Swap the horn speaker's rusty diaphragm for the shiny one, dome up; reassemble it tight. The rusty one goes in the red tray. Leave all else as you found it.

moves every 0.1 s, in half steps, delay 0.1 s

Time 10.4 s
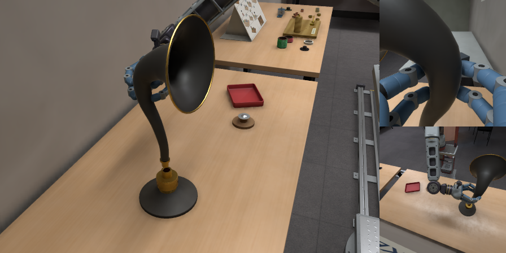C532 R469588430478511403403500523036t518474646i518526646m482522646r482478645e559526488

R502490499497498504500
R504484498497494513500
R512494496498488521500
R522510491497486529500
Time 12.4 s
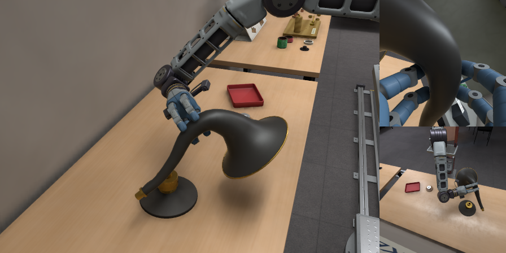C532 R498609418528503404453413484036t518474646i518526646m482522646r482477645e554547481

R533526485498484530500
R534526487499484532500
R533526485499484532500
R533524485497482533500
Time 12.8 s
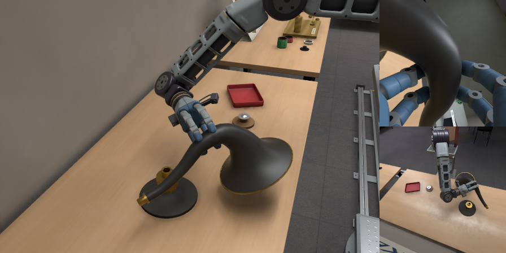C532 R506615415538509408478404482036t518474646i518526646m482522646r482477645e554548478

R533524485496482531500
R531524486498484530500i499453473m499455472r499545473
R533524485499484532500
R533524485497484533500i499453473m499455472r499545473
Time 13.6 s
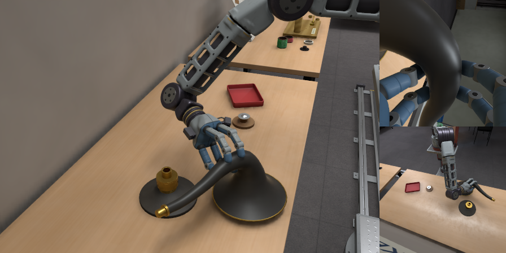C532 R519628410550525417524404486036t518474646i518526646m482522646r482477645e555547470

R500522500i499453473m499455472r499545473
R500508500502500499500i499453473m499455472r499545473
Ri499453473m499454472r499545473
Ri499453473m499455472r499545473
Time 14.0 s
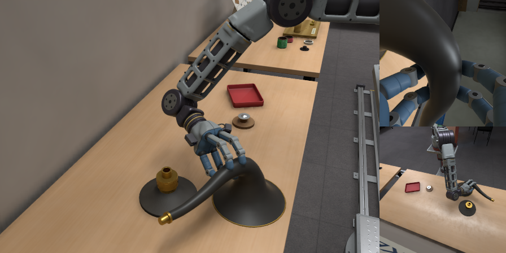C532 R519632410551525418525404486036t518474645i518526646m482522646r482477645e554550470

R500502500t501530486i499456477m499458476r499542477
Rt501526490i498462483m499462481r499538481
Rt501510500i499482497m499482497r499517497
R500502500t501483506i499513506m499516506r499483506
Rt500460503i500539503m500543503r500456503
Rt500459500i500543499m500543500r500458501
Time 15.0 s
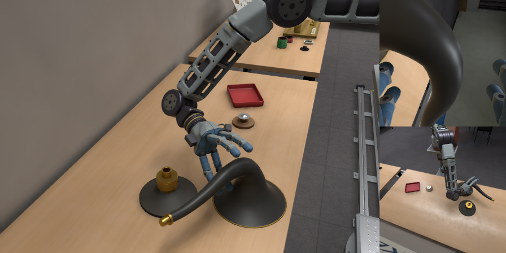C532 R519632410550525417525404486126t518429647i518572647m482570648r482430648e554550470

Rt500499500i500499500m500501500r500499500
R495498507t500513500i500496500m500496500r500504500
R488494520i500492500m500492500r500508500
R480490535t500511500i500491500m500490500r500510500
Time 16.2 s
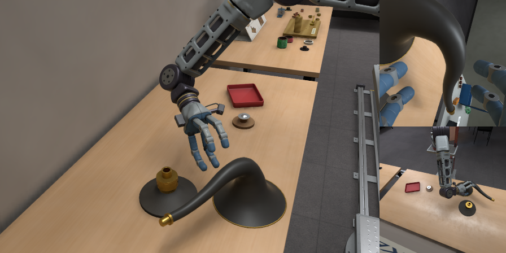C532 R508630422535545418517411458079t518449647i518544645m482544646r482454647e556539477

R475504499530524498500t500508497i500495494m500496494r500504495
R476504501530522498500t500509493i500498496m500498495r500503494
R474504502530522498500t500508492m500499498r500501498
R473506500530524498500t500509501i500488496m500487496r500514495
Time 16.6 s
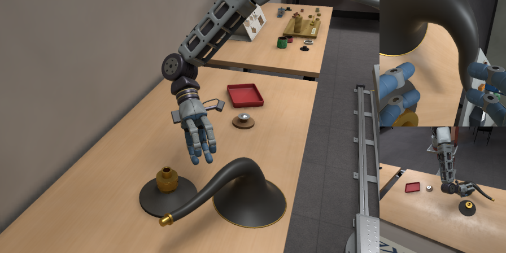C532 R503632422522562425506422438061t518460642i518537638m482537638r482463638e558531475

R475506499530524498500t500499500i500500499m500500499r500500499
R475506499530524498500t500502498i500499500m500499500r500501500
R475506499529524496500t500508495i500492498m500492497r500508497
R475506499530524498500t500500496i500503500m500503500r500496500
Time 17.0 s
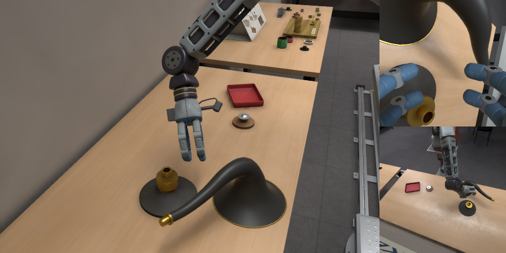C532 R497634422511577437492438422053t518464640i518533636m482534637r482467636e561525471

R475506499532524497500i500504501
R475506499532524497500t500495499r500492502
R473506500530522498500i500504501
R473506500530522498500
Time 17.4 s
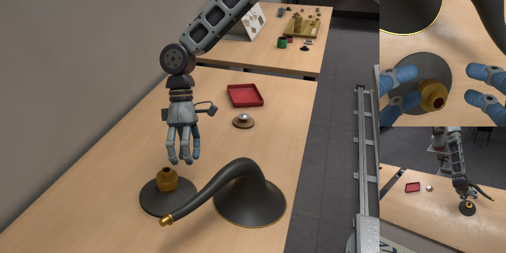C532 R491635423504589455476457413056t518464637i518535637m482535636r482464636e562522466

R472506499530524498500
R474506498530524498500
R475506499530524498500
R473508500530524498500
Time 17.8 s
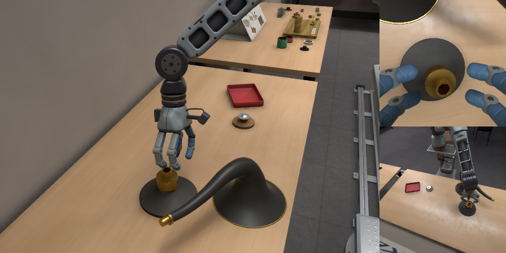C532 R485637423500597476460478411056t518464637i518536637m482536636r482464637e563525459

R473508500529524496500
R477508498526522498500
R482506500521518498500
R488504499515512499500
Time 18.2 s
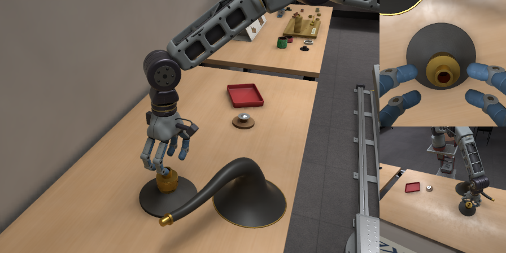C532 R480638424500600495445496416056t518464637i518536637m482536636r482464637e561534453

hold
hold
R500502500
R502520499
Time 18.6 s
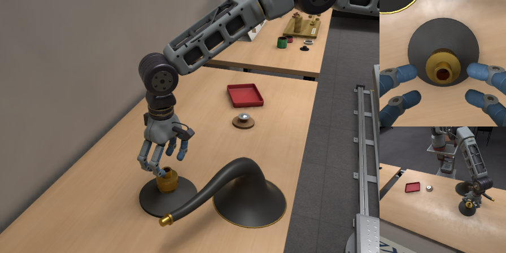C532 R479639424500600500442500418056t518464637i518536637m482536636r482464637e561538451

R502540499
R501554497
R500556500
R500546500
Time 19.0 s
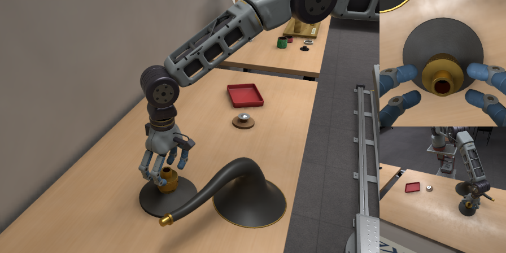C532 R479647423500600500442500418056t518464637i518536637m482536636r482464637e560542450

R500534500
R500518500
R500506500
hold
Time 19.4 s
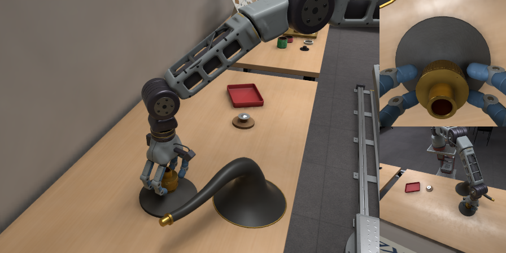C532 R479654424500600500442500418056t518464637i518536637m482536636r482464637e559548450

hold
Rt500502498i500499498m500498498r500501498
Rt500506494i500495494m500495495r500505494
Rt500509494i500492494m500492495r500508494
Rt500510496i500490496m500490496r500510496
Rt500499502i500498500m500498500r500502500
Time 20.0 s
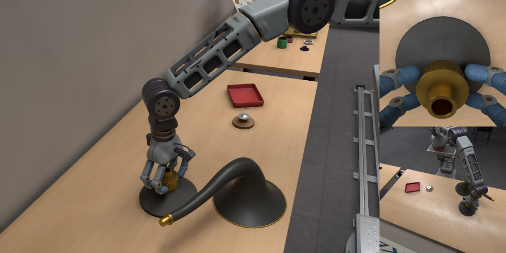C532 R479654424500600500442500418046t518469632i518532632m482531632r482468632e559548450

Rt500507500i500486496m500486496r500514496
Rt500516494i500474488m500474488r500526488
Rt500521491i500470484m500469483r500532483
Rt500520491i500472485m500472484r500530484
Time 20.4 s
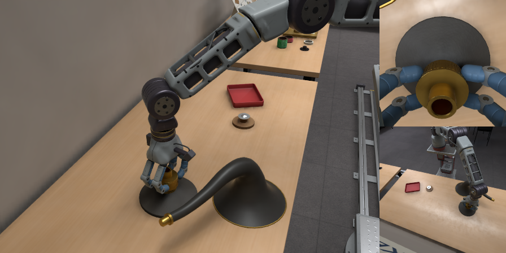C532 R479654424500600500442500418041t519471633i518528632m482528632r482471632e559548450

R500504500t500518492i500473487m500473486r500528486
R500506500t500517493i500474488m500474487r500527487
R500510500i500475489m500475488r500526488
R500512500500498500500t500516493
R500514500500486500500
R500514500500472500500i500476489m500476489
R500512500500454500500
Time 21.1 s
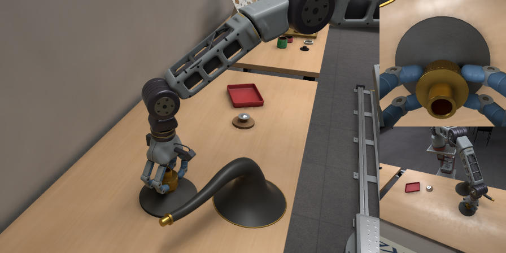C532 R479654424500600500445500416041t519471633i518528631m482528632r482471632e559548450

R500512500499436498500
R500512500499416498500i500475489
R500512500500402500500
R500512500500396500500
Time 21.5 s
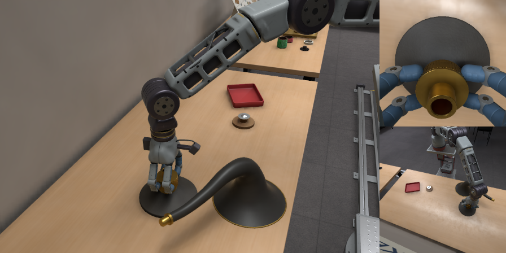C532 R479654423500600500486500401041t519471633i518528631m482528632r482471632e559548450

R500512500500394500500
R500512500500394500500
R500512500501396497500
R500512500501396497500
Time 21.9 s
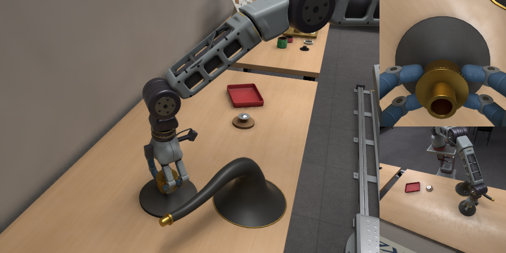C532 R479654424500600500566500425041t519471633i518528631m482528632r482471632e559548450

R500512500500396500500
R500512500500396500500
R500512500500402500500
R500512500500438500500
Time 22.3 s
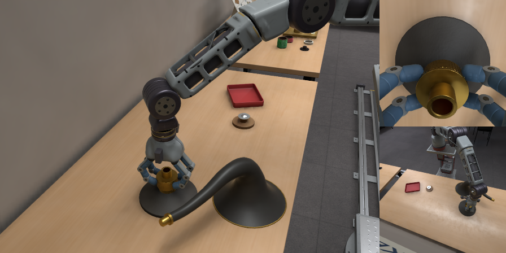C532 R479654424500600500598500482041t519471633i518528632m482528632r482471632e559548450

hold
R500512500502496499500
hold
hold
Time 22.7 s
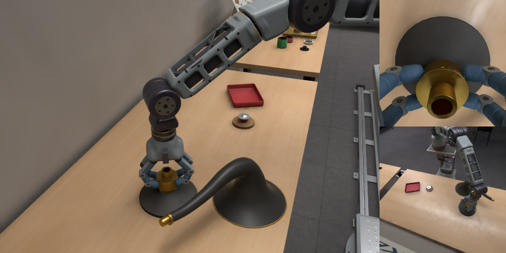C532 R479654424500600500600500509041t519471633i518528632m482528632r482471632e559548450

R500508500t499513495i500480492m500481493r500520493
R500504500t500504498i500493498m500493498r500507498
R500502500t500499500i500500501m500500501r500500501
R499500498500502500500i500501500m500501500r500499500
Rt500499500
R500500500500508500500t500499500i500501500m500501500r500499500
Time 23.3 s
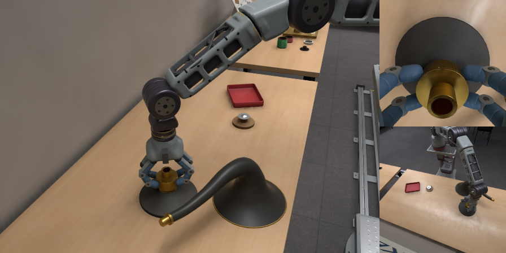C532 R479653424500600500600500509043t519470633i518529632m482529632r482470632e559547450

R500500500500526500500t500496500i500503500m500503500r500497500
R500500500500548500500t500493503i500507503m500507503r500494503
R500500500500574500500t499496501i500507503m500506502r500494503
R500500500500596500500t499499500i500504502m500503501r500497502
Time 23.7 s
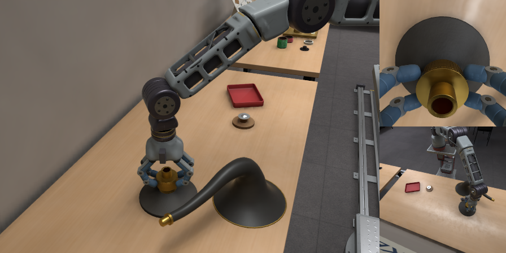C532 R479653424500600500599500490050t519467634i518532633m482532633r482467633e559547450

R498500501500606500500t499501499i500499500r500501500
R498500501501608502500i500498499m500499500
R500500500501610502500
R502500499500610500500
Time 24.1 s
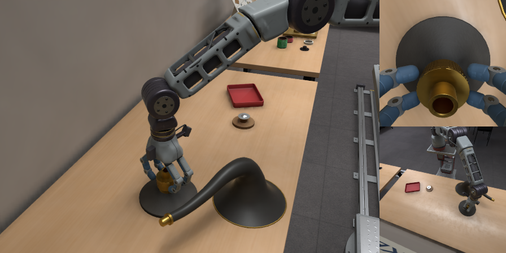C532 R479653424500600500558500418053t518466634i518535634m482535634r482465634e559547450

R500500500500608500500
R500500500500608500500
R500500500500608500500
R500500500500608500500
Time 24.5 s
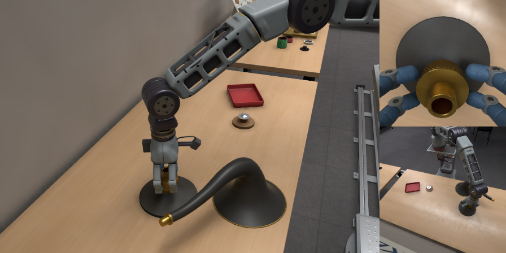C532 R479653423500600500481500402053t518466634i518534634m482535634r482465634e559548450

R500502500501610502500
R500502500501610502500
R500500500500608500500
R500498500500608500500
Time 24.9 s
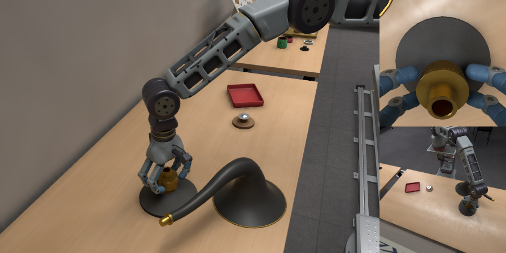C532 R479654424500600500421500438053t518466634i518534634m482535634r482465634e559548450

R500500500500608500500
R500500500501610502500
R500500500501610502500
R500500500500608500500
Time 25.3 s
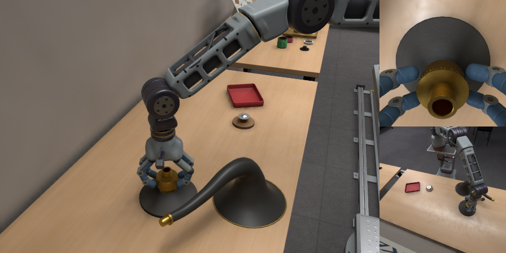C532 R479654424500600500401500514053t518466634i518534634m482535634r482465634e559548450

R500500500500608500500
R500500500501608502500
R500500500501608502500
R500500500500610500500
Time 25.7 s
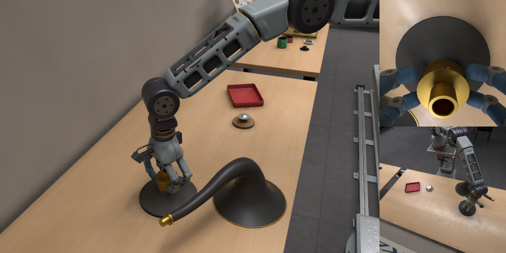C532 R479653423500600500442500581053t518466634i518534634m482535634r482465634e559548450

R500500500500610500500
R500500500501608502500
R500500500501608502500
R500500500501608502500
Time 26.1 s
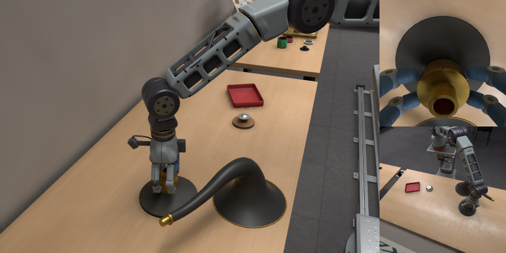C532 R479654424500600500519500598053t518466634i518534634m482535634r482465634e559548450

R500500500500606500500
R500500500500596500500
R498500501500560500500
R500500500500522500500
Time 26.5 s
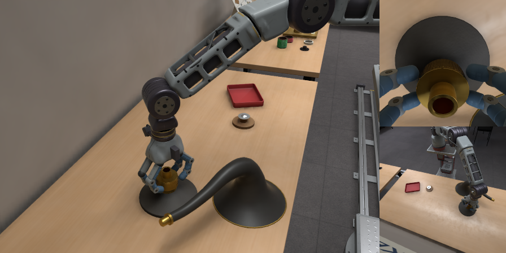C532 R479653424500600500582500558053t518466634i518534634m482535634r482465634e559548450

R500500500
hold
Rt500501499i500498498m500498498r500502498
Rt500504497i500495497m500495497r500505497
Rm500495497r500505497
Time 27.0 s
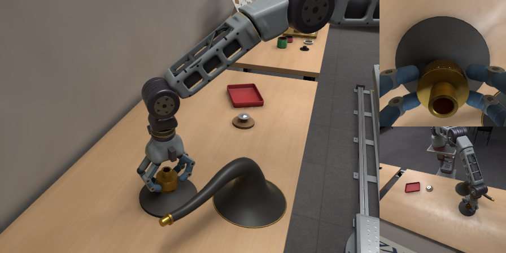C532 R479653424500600500587500549050t518467633i518532632m482533633r482467633e559548450

R500500500500498500500t500504498i500496498m500496498r500504498
R500500500500494500500
R500500500500482500500i500499499
R500500500500464500500t500500501i500494498m500494498r500506498
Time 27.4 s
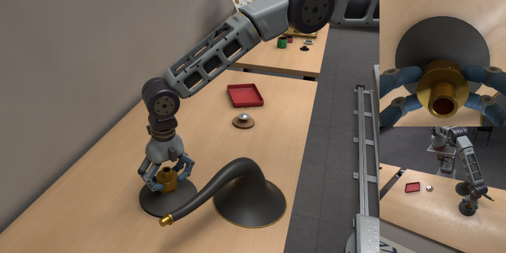C532 R479654424500600500585500552044t518470631i518530631m482530631r482470631e559548450

R500500500500432500500t500508498i500483493m500483493r500517493
R500498500500404500500t500514495i500475488m500476488r500525488
R500498500500392500500t500510497i500482493m500482492r500518492
R499498498500390500500t500507498i500487495m500487495r500514495
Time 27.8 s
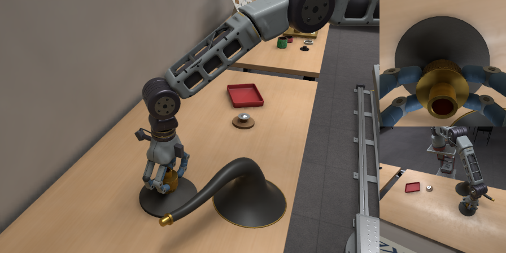C532 R479654424500600500545500589043t518470631i518528630m482528630r482471630e559547450

R499498498499388498500t500504499i500491497m500491497r500510497
R499498498499388498500t500502500i500494498m500494498r500507498
R500498500500390500500t500501500i500496499m500496499r500505498
R500498500500390500500t501500500i500497499m500497499r500504498
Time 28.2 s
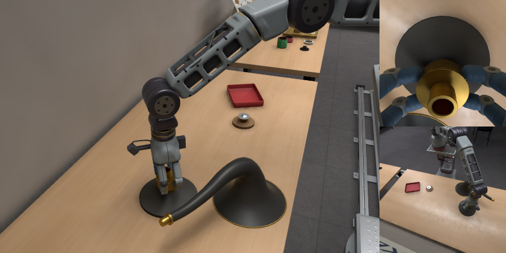C532 R479654424500600500455500590043t518470632i518529630m482528631r482471631e559547450

R499498498500388500500t500499500i500498500m500498499r500503499
R499500498499388498500i500499499m500499499r500502499
R499500498501390497500i500499500
R500500500502390499500t500502500i500494498m500494498r500506498
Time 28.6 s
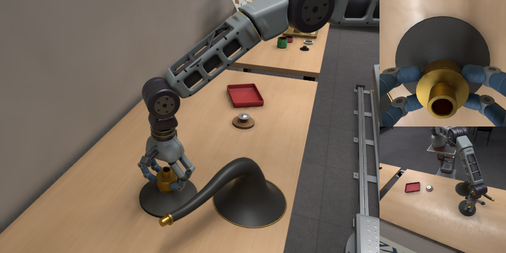C532 R479654424500600499407500538044t518469632i518529631m482529631r482471631e559547450

R502498499500388500500t500507498i500487495m500487495r500514494
R502498499499388498500t500512496i500481491m500481491r500521490
R502498499499390498500t500510497i500483493m500483493r500518492
R500498500500390500500t500506498i500488495m500487495r500513495
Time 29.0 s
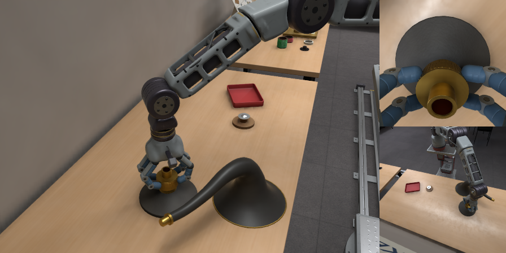C532 R479653424500600500409500458042t518470632i518528630m482528630r482471631e559548450

R500498500500388500500t500503499i500491497m500491497r500510496
R502498499500388500500t500502500i500494498m500493498r500507498
R502498499500390500500t500501500i500496499m500495499r500505498
R500500500500390500500t500499500i500497499m500497499r500504499
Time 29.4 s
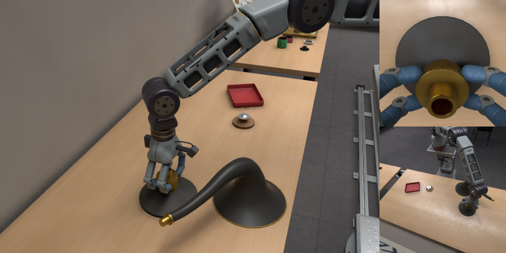C532 R479653424500600500470500405042t518470632i518528630m482528630r482471631e559547450

R500500500500388500500i500498499m500498499r500503499
R500500500502388499500t500502499i500494497m500494497r500508497
R500498500502390499500t500507498i500487495m500487495r500514495
R500498500499390498500t500511496i500482492m500482492r500519491
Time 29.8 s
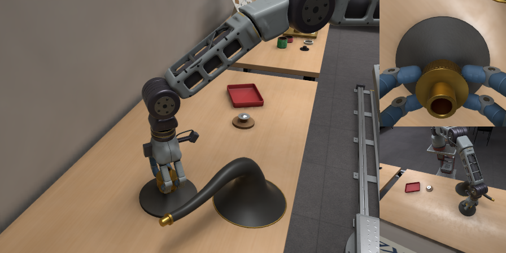C532 R479653423500600501549500413043t518470632i518528630m482528630r482471631e559548450

R500498500499388498500
R500498500500388500500
R500498500500392500500t500507498i500487495m500487495r500514494
R498498501499404498500t500504499i500491497m500491497r500511496
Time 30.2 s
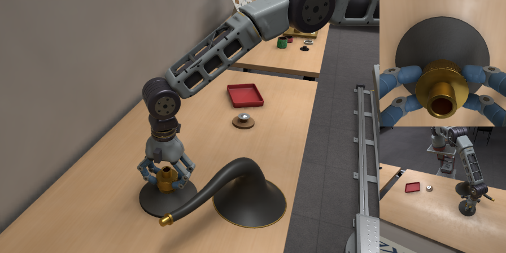C532 R479653424500600500597500477042t518470632i518528630m482528630r482471631e559547450

R498498501499440498500t500502499i500493498m500493498r500508497
R498498501500478500500t500501500i500495498m500495498r500506498
Rt500499500i500497499m500497499r500504499
Ri500498499m500498499r500503499
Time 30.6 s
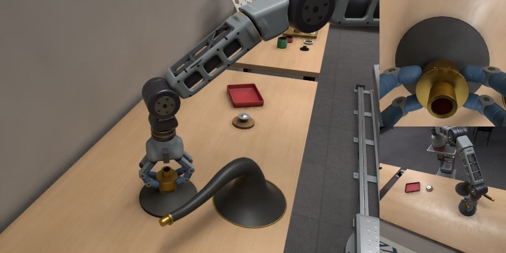C532 R479653424500600500599500513043t518470632i518529631m482528630r482471631e559547450

Rr500502499
R500500500i500499500m500499500r500501500
Ri500499500m500499500r500499500
R500500500500502500500i500501500m500501500
R500500500500508500500t500499500r500499500
R500500500500526500500t500498500i500501500m500501500r500499500
R500500500500548500500t500496501i500503501m500503500r500497501
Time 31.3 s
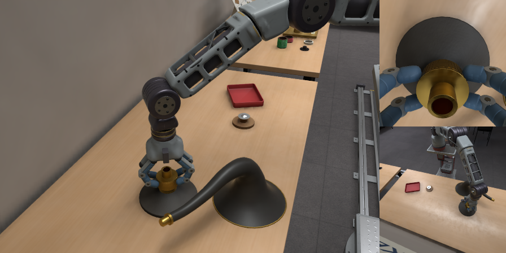C532 R479653424500600500599500511045t518469632i518530631m482530631r482470631e559547450

R500500500500576500500t500496503i500506504m500505504r500494504
R500500500500598500500i500506504m500504503
R500500500500606500500t500500501i500503502r500498502
R500500500500608500500
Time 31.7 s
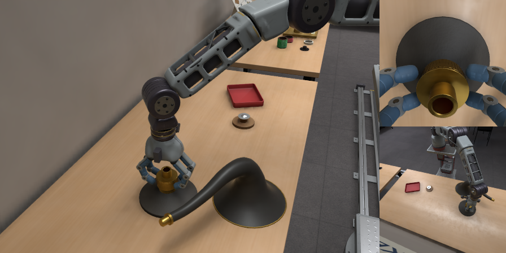C532 R479653424500600500591500459054t518465634i518535634m482534633r482465634e559547450

R500500500500610500500i500499499
R500500500501610502500i500499500
R500500500501610502500
R500500500500610500500
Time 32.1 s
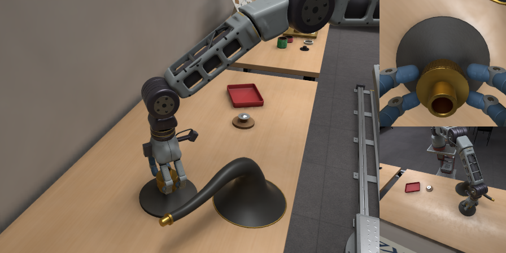C532 R479653424500600500533500406053t518466634i518535634m482535634r482465634e559548450

R500500500500610500500
R500500500500610500500
R502500499500610500500
R500502500500608500500
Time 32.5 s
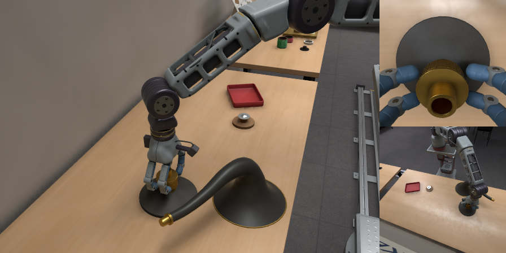C532 R479653423500600500454500411053t518466634i518535634m482535634r482465634e559548450

R500500500501608502500
R500500500501610502500
R500500500500610500500
R500500500500610500500
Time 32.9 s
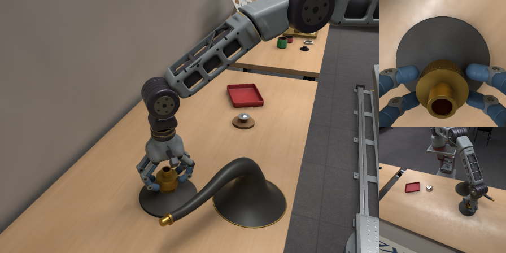C532 R479653423500600500402500482053t518466634i518535634m482535634r482465634e559548450

R501500502501610502500
R500500500501610502500
R500500500500610500500
R500500500500608500500
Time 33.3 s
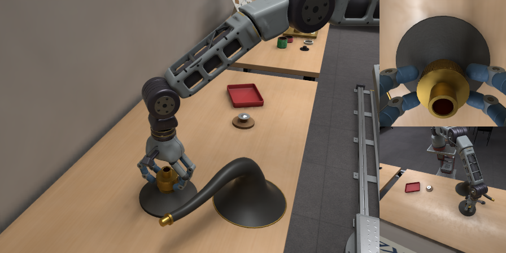C532 R479653424500600500420500560053t518466634i518535634m482535634r482465634e559548450

R500500500501608502500
R500500500501610502500
R500500500501610502500
R500500500500610500500
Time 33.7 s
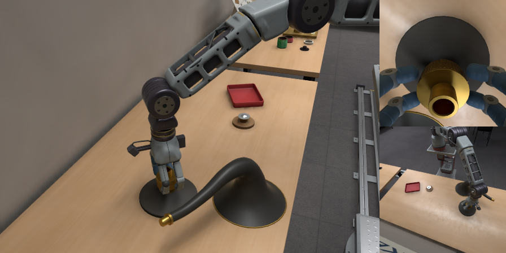C532 R479653424500600500478500598053t518466634i518535634m482535634r482465634e559547450

R500500500500610500500
R500500500501608502500
R500500500501606502500
R499500498500598500500
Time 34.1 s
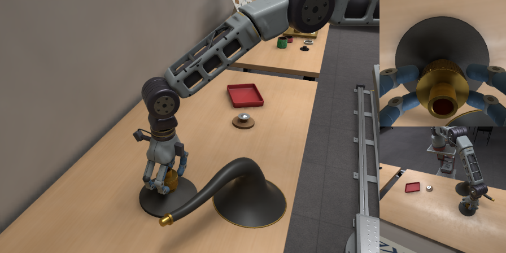C532 R479653424500600500556500583053t518466634i518535634m482535634r482465634e559547450

R500500500500560500500
R500500500500522500500
hold
hold
